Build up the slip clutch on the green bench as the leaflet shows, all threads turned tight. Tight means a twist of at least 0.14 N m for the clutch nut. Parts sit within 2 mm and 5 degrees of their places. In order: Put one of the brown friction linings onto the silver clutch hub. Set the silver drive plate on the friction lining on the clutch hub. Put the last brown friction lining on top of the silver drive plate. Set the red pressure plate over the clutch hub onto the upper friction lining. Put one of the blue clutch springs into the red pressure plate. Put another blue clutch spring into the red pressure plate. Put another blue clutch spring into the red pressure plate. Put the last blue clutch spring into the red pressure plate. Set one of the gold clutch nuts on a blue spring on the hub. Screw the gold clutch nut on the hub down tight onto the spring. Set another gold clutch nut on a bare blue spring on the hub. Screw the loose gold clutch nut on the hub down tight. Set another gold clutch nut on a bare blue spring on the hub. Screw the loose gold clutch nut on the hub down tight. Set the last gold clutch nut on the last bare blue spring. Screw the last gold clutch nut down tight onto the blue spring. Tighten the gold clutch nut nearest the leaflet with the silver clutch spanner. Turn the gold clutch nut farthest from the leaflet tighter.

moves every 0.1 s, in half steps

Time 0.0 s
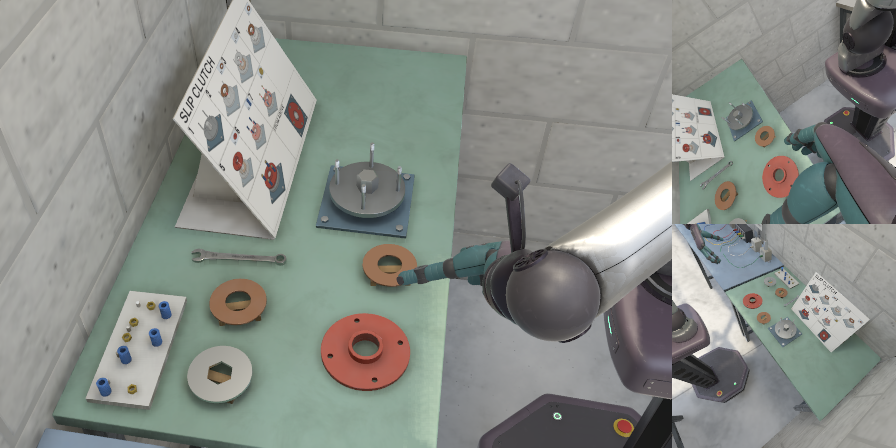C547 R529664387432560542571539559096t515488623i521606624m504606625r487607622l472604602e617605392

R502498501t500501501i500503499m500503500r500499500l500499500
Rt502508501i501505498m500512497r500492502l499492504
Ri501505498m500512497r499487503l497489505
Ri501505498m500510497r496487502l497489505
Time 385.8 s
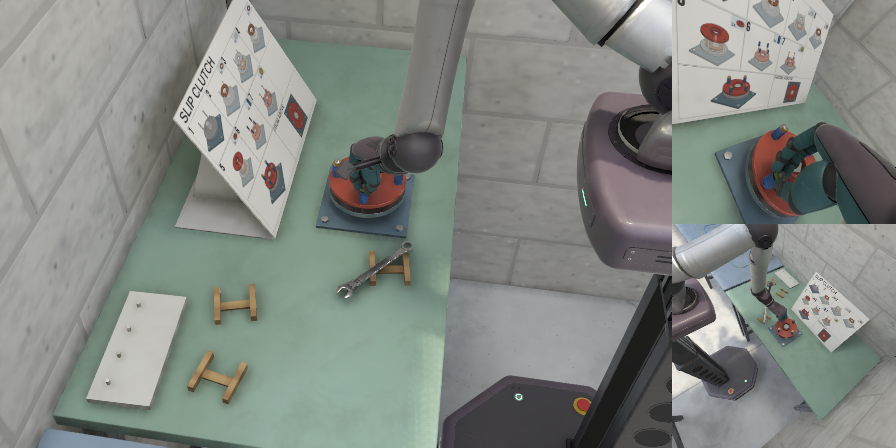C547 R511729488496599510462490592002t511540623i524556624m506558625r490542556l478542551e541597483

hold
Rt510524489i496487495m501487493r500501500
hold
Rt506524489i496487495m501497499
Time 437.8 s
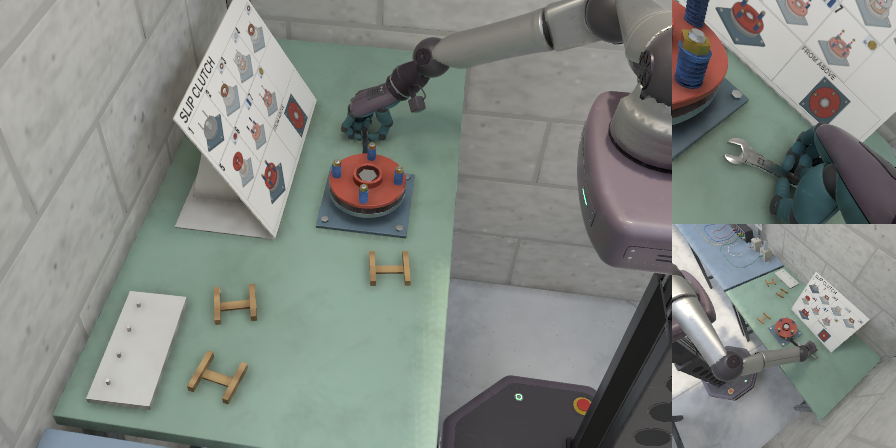C547 R514754550494600500400494504002t517534605i518559608m506543573r490540565l479539559e614661520

Rt501502499i501497498
Rt501503499i501497499m500500497r500500497
Rm500500497r500500497l500500498
Rm500500497l500500498
Ri500496499m500500497r500501497l500500498
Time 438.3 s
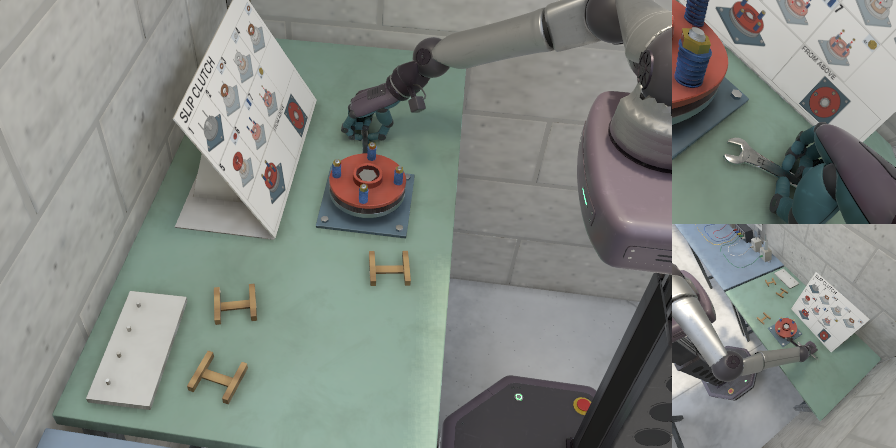C547 R514754550494600500400494504001t518534605i519558607m506544569r490540561l479540556e614661520

hold
Rm500501498l500501498
hold
Rr500501499
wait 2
R503498497
R503496497
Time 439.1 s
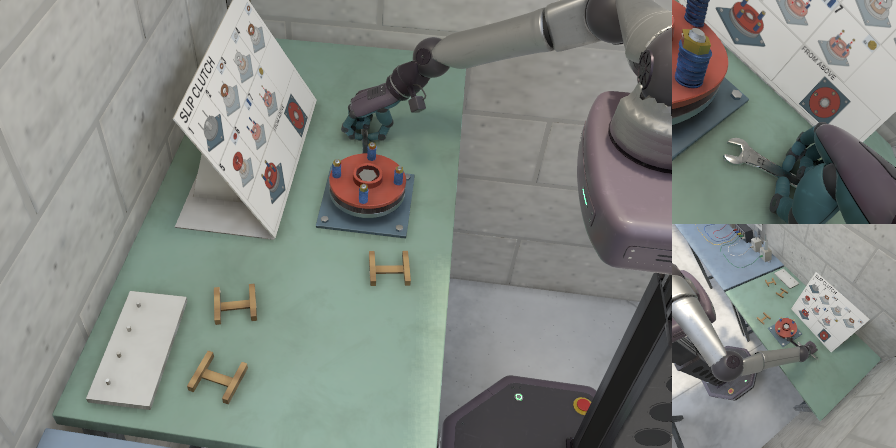C547 R514754550494600500400494504002t518534605i518558608m507545566r490542559l478541553e615661520

R501492497
R502486499
R502482499
R502478499t500504499i501496498m500500499
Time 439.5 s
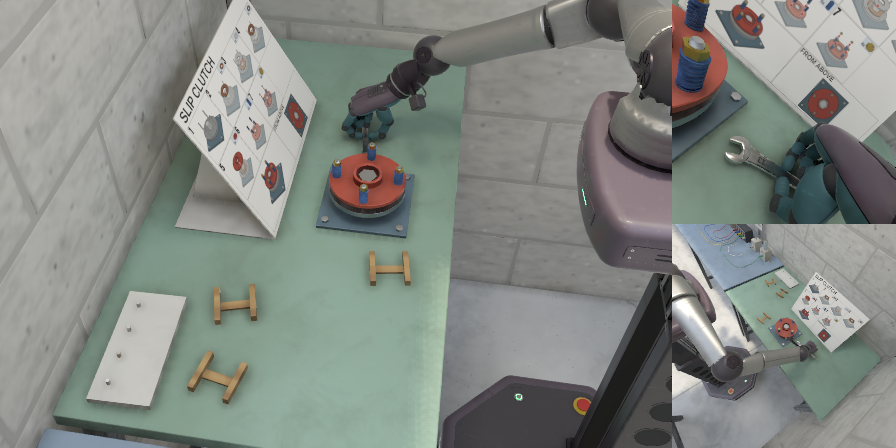C547 R514753550494600500400494504002t518534606i518558608m507545566r490542559l478541553e615659521

R501478497
R501476497
R501478497
R502480499
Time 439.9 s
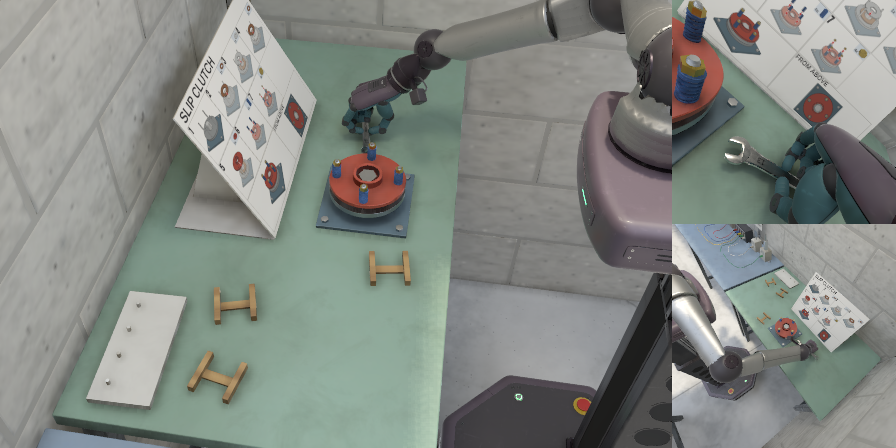C547 R514749550494600500400494504002t518534606i519558608m507544565r490542559l478541553e616656522

R502486499t500505498i501495498r499501499l500501499
R501492497
Ri501495497m500500498r500501498l500501498
hold
